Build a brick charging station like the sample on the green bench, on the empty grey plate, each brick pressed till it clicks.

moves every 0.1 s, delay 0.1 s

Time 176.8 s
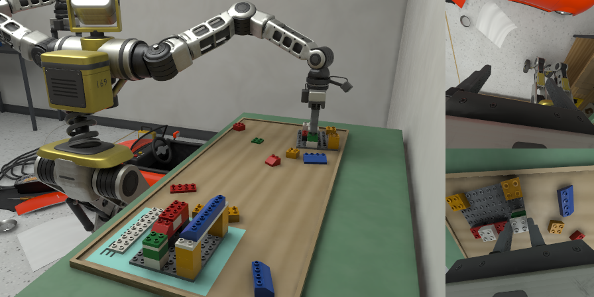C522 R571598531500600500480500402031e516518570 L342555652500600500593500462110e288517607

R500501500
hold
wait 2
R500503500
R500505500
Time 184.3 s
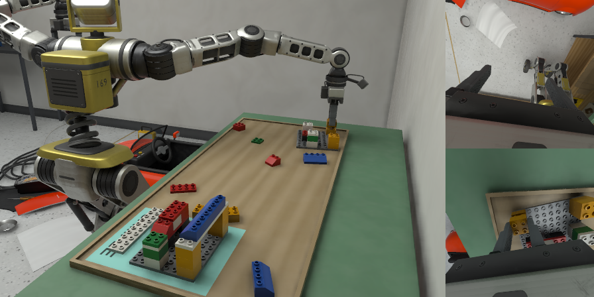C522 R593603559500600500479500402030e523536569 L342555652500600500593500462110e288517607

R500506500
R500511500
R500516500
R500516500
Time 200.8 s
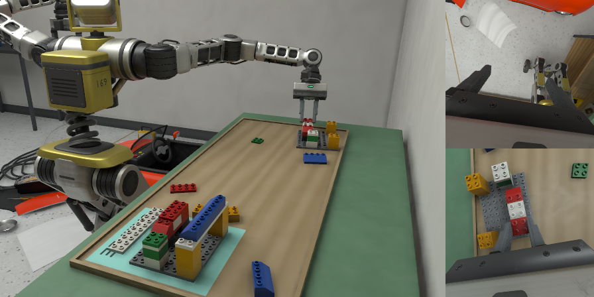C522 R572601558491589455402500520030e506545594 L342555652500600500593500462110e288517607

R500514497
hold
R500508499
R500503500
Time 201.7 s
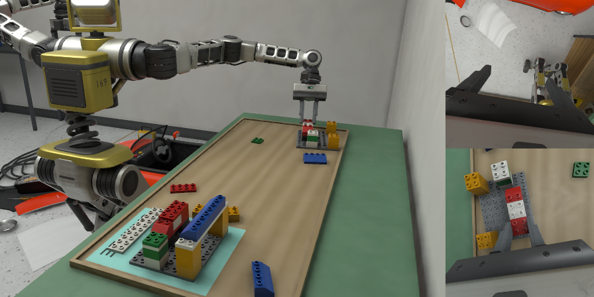C522 R572602558491589455402500520030e506545594 L342555652500600500593500462110e288517607

hold
hold
hold
R499491498
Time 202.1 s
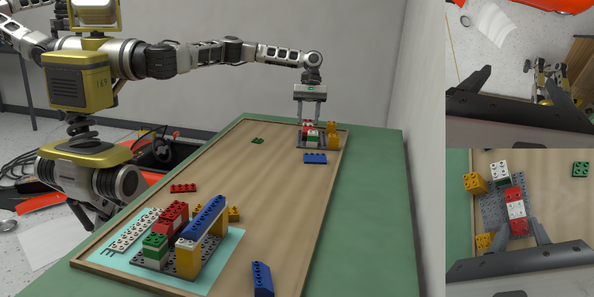C522 R572603558490589455402500521044e507545593 L342555652500600500593500462110e288517607

R498476495501499499500e497482502
R492470485502498499500e493474504
R484477468503498499500e491477505
R478486455504497500500e492479503
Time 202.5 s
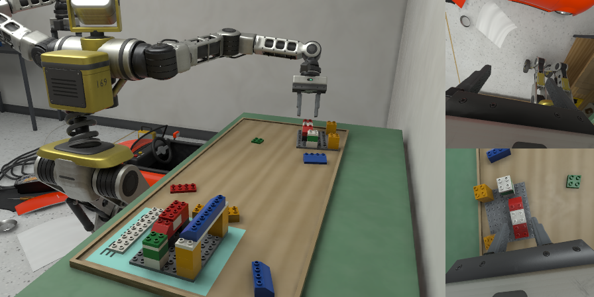C522 R569593551492590457402500519044e504537595 L342555652500600500593500462110e288517607

R476492451505497500500
R476495451505497499500
R476497451505497499500
R475498451505497500500
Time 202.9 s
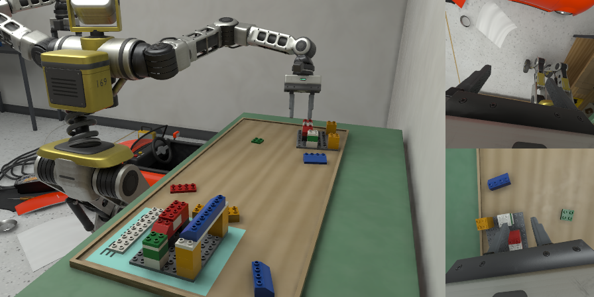C522 R558590530495593464401500514044e504528593 L342555652500600500593500462110e288517607

R475499451505497500500
R476500451504496500500e512477476
R476501451504496499500
R475502451505497499500
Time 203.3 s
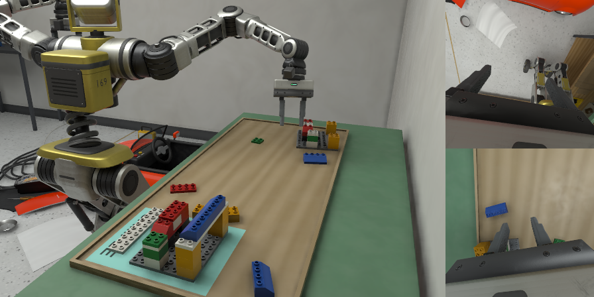C522 R548590509497596471400500509044e509518582 L342555652500600500593500462110e288517607

R475502451505497500500
R476502451504496500500
R476502451504496500500
R476503452505497500500
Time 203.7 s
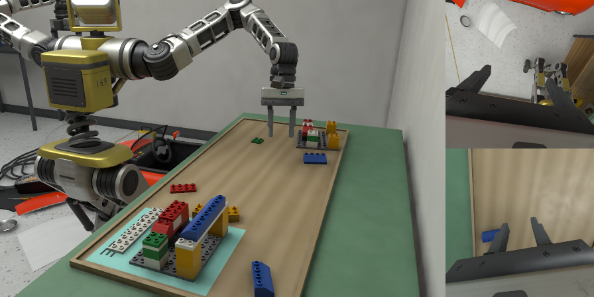C522 R537591489499597478400500504044e515512564 L342555652500600500593500462110e288517607

R476504452505497500500
R476505451505497500500
R475505451504496500500
R475505451504496500500
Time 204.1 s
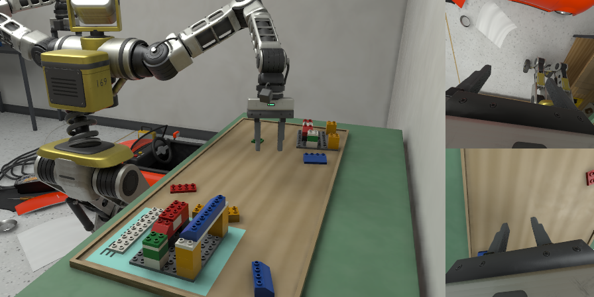C522 R528593471500599485400500501044e519511548 L342555652500600500593500462110e288517607

R476506452505497500500
R475507452505497500500
R475509452504497500500e508546453
R477509453504497500500e508566455
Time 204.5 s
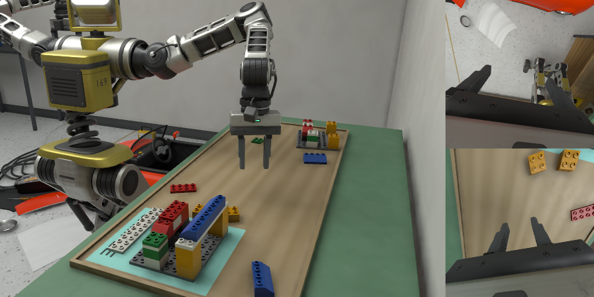C522 R516596448501600493400500495044e523523521 L342555652500600500593500462110e288517607

R478510455504497501500e500577454
R479513459503497501500e489576454
R481517465503497500500e479562458
R484516472503498500500
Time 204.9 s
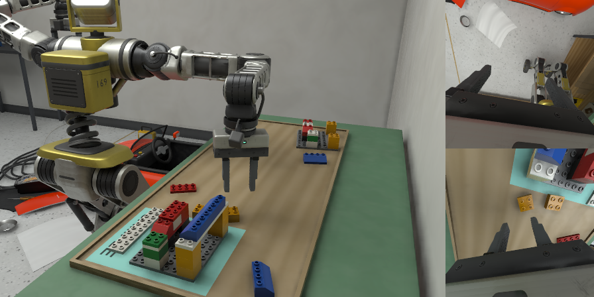C522 R508601432499600498400499490044e521548507 L342555652500600500593500462110e288517607

R490511484
R497507494
hold
hold
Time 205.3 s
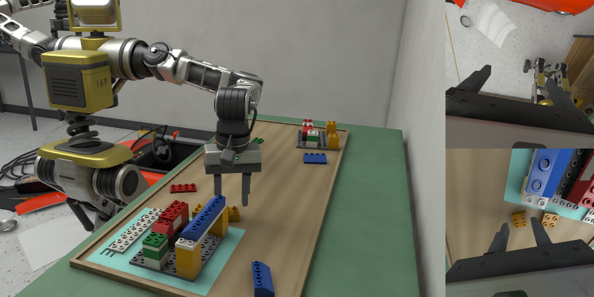C522 R505605426500600500401500489044e514559497 L342555652500600500593500462110e288517607

hold
hold
R500509501
R499517501
R499516500
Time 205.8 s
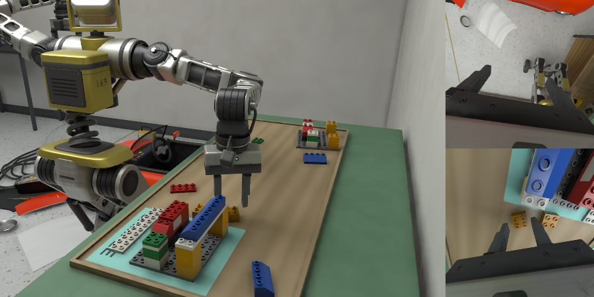C522 R505607427500600500401500489044e515559498 L342555652500600500593500462110e288517607

R500510500
R500505500
R500502500
hold
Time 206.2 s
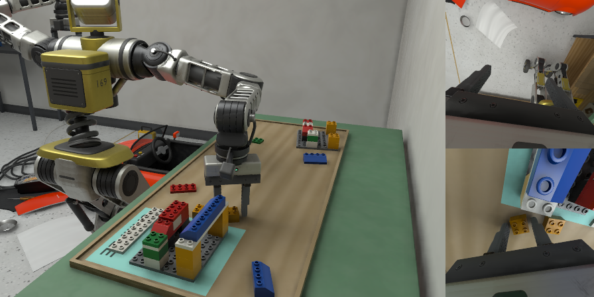C522 R505611427500600500401500489044e515560498 L342555652500600500593500462110e288517607

R500500500500501500460
R500500500500501500460
R500500500500500500469
hold
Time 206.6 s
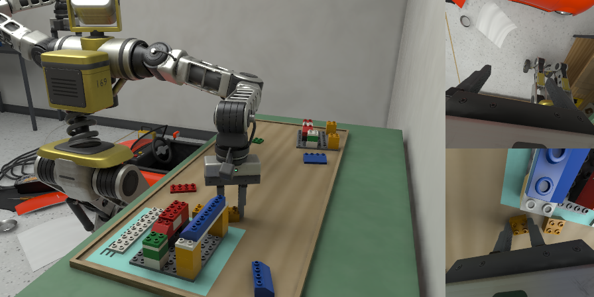C522 R505611427500600500401500490030e515560498 L342555652500600500593500462110e288517607

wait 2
R505487507
R512476515500501500500
R523474527500503500500
R529481536500504500500
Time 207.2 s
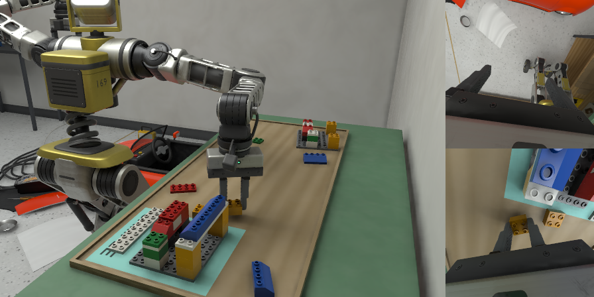C522 R507606429500600500400500490030e517556501 L342555652500600500593500462110e288517607

R533485542500504500500
R533487543500503500500
R534489543500503500500
R535490543501504500500
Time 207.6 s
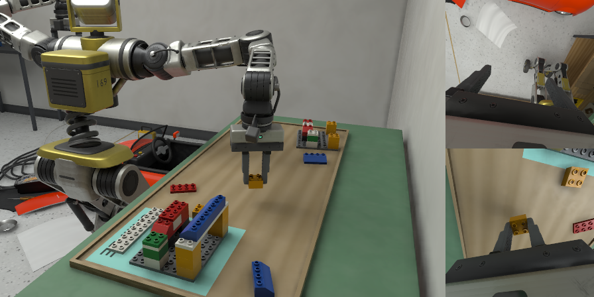C522 R520599446500600500400500496030e524532517 L342555652500600500593500462110e288517607

R535491543501504500500
R534492543500504500500
R534494543500503500500
R535494543501503500500
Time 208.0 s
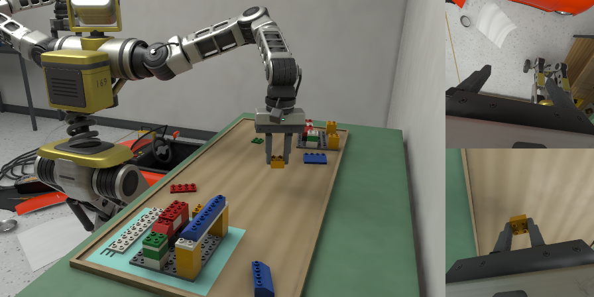C522 R535596464500600500400500502030e523520532 L342555652500600500593500462110e288517607

R535495543501504500500
R534495543500504500500
R534496543500504500500
R535496543501504500500
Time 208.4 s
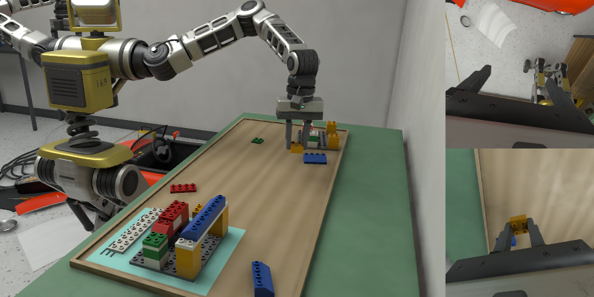C522 R551593484500600499400500507030e522516548 L342555652500600500593500462110e288517607

R535497543501504500500
R535498543500504500500
R534499543500503500500
R534500543500503499500
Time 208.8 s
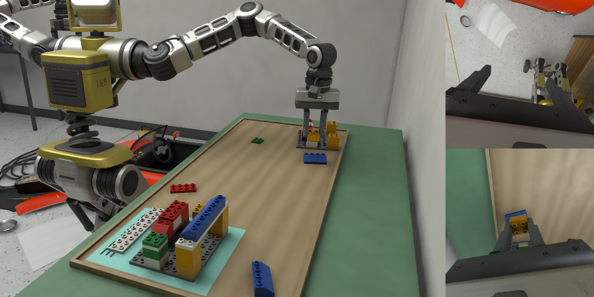C522 R565592500499600500401499513030e522518555 L342555652500600500593500462110e288517607

R534502543501504499500
R534504542501504500500
R530508537500503500500
R524511530500503499500
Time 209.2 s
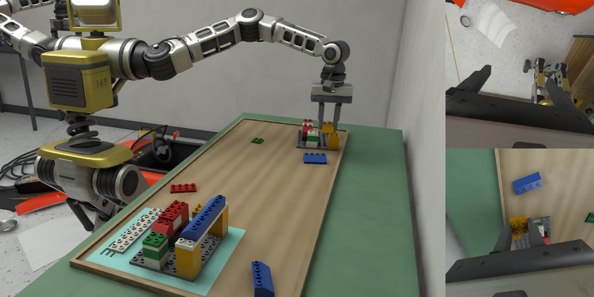C522 R581593521499600500402499518030e523525561 L342555652500600500593500462110e288517607

R515509518
R507506507
R502503501
R500502501
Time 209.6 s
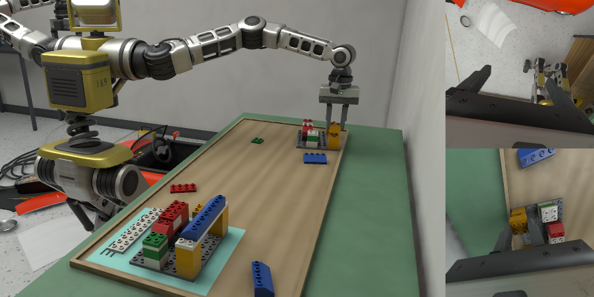C522 R586597527500600500402500520030e524528561 L342555652500600500593500462110e288517607

hold
hold
R500500499
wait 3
R500503500
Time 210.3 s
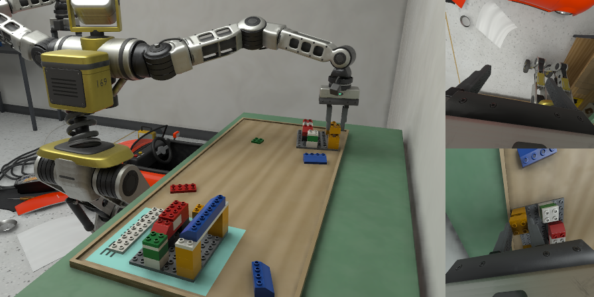C522 R586597527500600500402500520030e524528561 L342555652500600500593500462110e288517607

R500505500500500501500
R500506500
R500506500
R499510500
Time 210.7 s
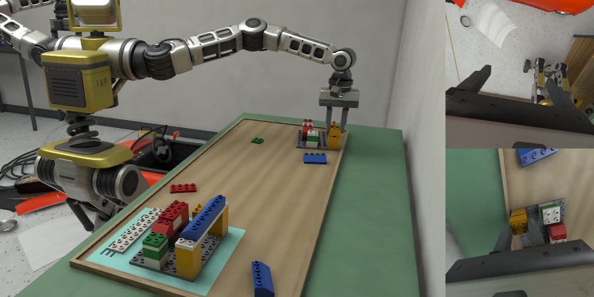C522 R586599527499600500402499520030e524530560 L342555652500600500593500462110e288517607

R500516500
R500516500
hold
R500509499
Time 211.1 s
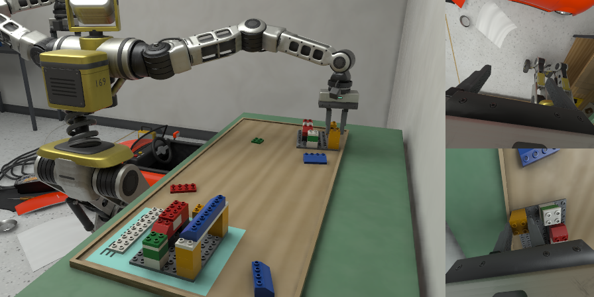C522 R586600527500600500402500520030e525531560 L341555652500600500593500462110e288517607

R500503499
R500502500
hold
hold
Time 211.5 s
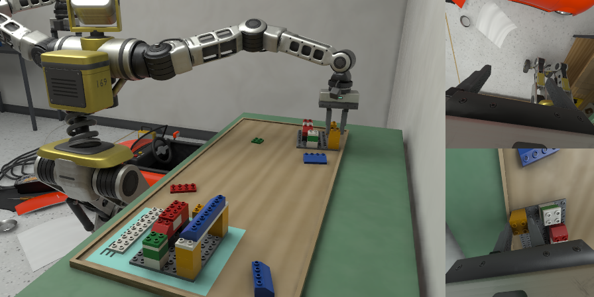C522 R586600527500600500402500520030e524530560 L342555652500600500593500462110e288517607

R500502500500500500514
hold
hold
hold
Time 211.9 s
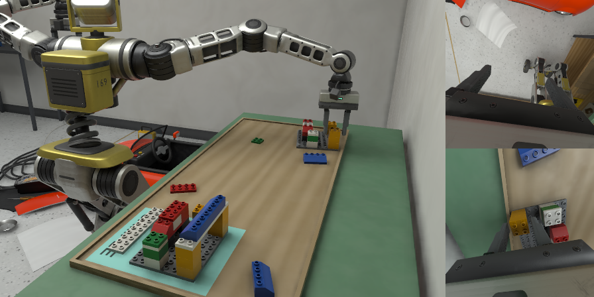C522 R586601527500600500402500520044e524530561 L342555652500600500593500462110e288517607

R499497499
R497484497
R493472493
R480473480500501500500
R468483467e492476500
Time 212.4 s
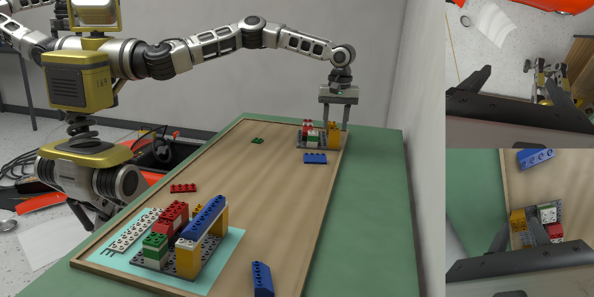C522 R584593525500600500402500520044e522525561 L342555652500600500593500462110e288517607

R463491461500501500500
R462495460
R461498460500501500500
R461499460
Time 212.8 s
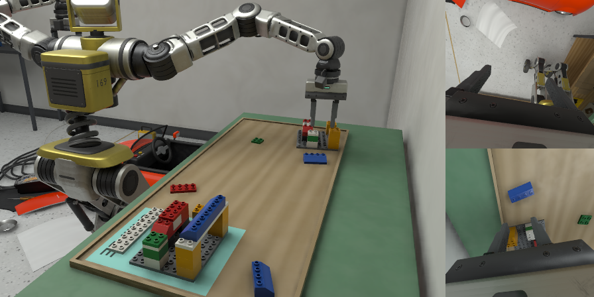C522 R570589511500600500402500521044e520518560 L342555652500600500593500462110e288517607

R461500460500501501500
R461501460
R461502460499501500500
R461503460499501500500
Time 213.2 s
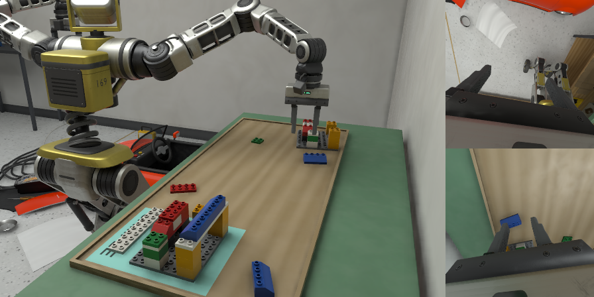C522 R551589492500600501403500523044e520514552 L342555652500600500593500462110e288517607

R461503460
R462504460500501501500
R462505460500502500500
R461505460
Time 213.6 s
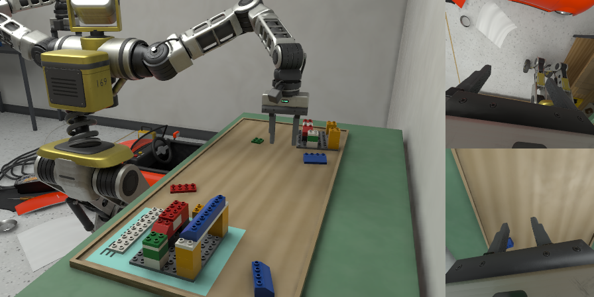C522 R535591475500600500403500524044e522515541 L342555652500600500593500462110e288517607

R461505460e502508466
R462506460
R462507460500501501500
R462508461e504532463
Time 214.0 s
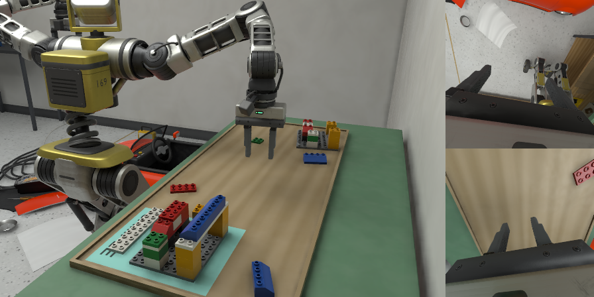C522 R520593460500600501403500525044e522518529 L342555652500600500593500462110e288517607

R462509461499501500500e504547463
R462510460499501500500e500563459
R462512460e491572456
R463514462500501500500e480570456
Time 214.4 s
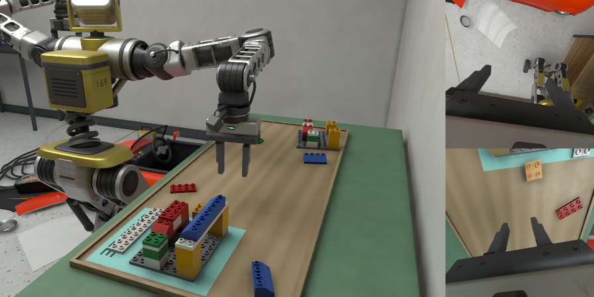C522 R504596444500600500404500527044e523537513 L342555652500600500593500462110e288517607

R468517467
R473518474
R484514485
R494508494499501500500
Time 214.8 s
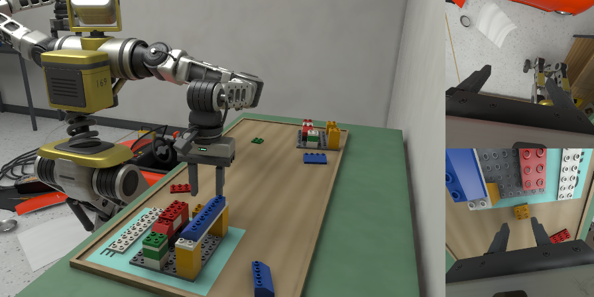C522 R490603430500600501404500527044e514561497 L342555652500600500593500462110e288517607

hold
hold
hold
R500509501
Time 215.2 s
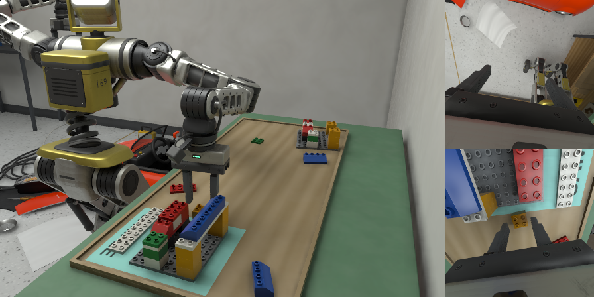C522 R489605428500600500404500528044e512562495 L342555652500600500593500462110e288517607

R500517501
R500516500
R500510500
R500506500
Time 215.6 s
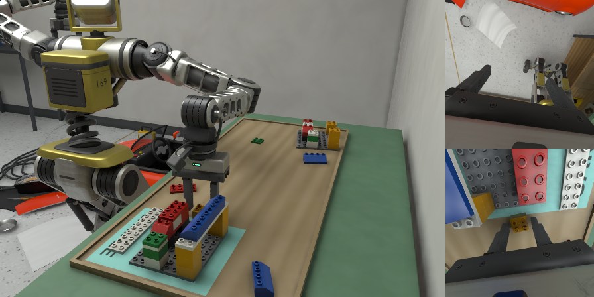C522 R489610428500600500404500528044e513563496 L342555652500600500593500462110e288517607

hold
hold
R500500500500500500460
R500500500500500500460
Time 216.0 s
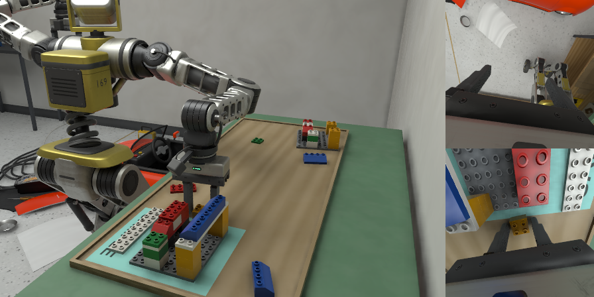C522 R489611429500600500404500528044e513563496 L342555652500600500593500462110e288517607

R500500500500500500469
hold
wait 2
R505487507
R512475515
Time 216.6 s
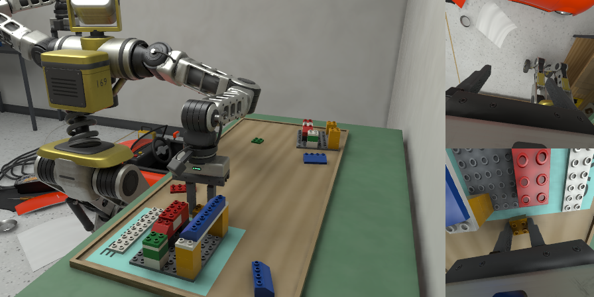C522 R489611429500600500404500528030e513563496 L342555652500600500593500462110e288517607

R523473527
R529479537
R532484542500499500500e519429544
R533487543
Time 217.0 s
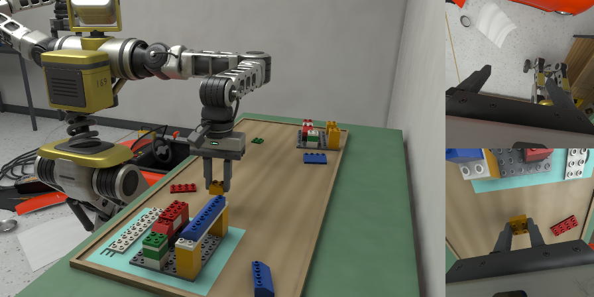C522 R499601441500600500404500528030e522547507 L342555652500600500593500462110e288517607

R535489544
R535490544501499500500
R535491544
R535492544501499500500
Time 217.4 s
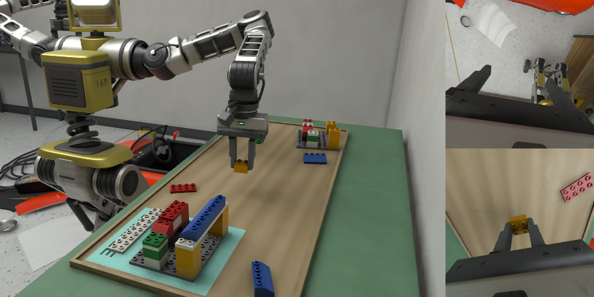C522 R513597460500600500404500527030e524523526 L342555652500600500593500462110e288517607

R535493544
R534494543500499500500
R534494543
R535495544501499500500
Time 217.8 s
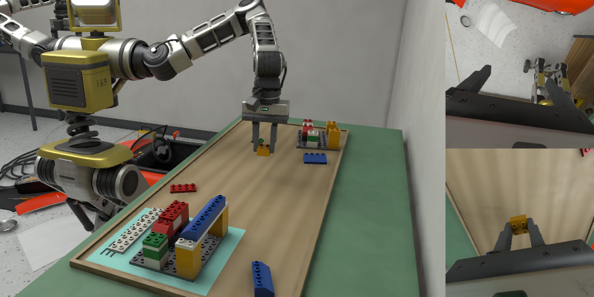C522 R530593480500600499403500525030e521513548 L342555652500600500593500462110e288517607

R535495544
R535496544
R535496544500499500500
R535496544
